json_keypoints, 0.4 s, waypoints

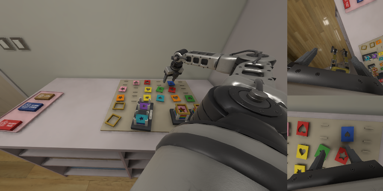R 346 -654 943, 28 -18 -94, -56 -83 0, 64. L 481 206 1340, 0 0 -100, 0 -100 0, 110. Base. Head -50 40. Camera 95 -65 1312, 49 -59 -64, -77 -64 0
{"right": {"points": [312.8, -631.9, 1056.3, 369.4, -618.7, 943.1, 322.6, -688.8, 942.9]}, "left": {"points": [480.7, 206.5, 1459.9, 480.9, 141.4, 1339.9, 480.8, 271.4, 1339.9]}, "base": [0.0, 0.0, 0.000], "head": [-0.872, 0.700]}

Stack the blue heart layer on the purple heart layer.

{"right": {"points": [326.7, -696.1, 1032.4, 386.7, -697.8, 920.3, 325.9, -756.2, 920.3]}, "left": {"points": [480.8, 206.5, 1459.8, 480.9, 141.4, 1339.8, 480.8, 271.4, 1339.8]}, "head": [-0.861, 0.692]}
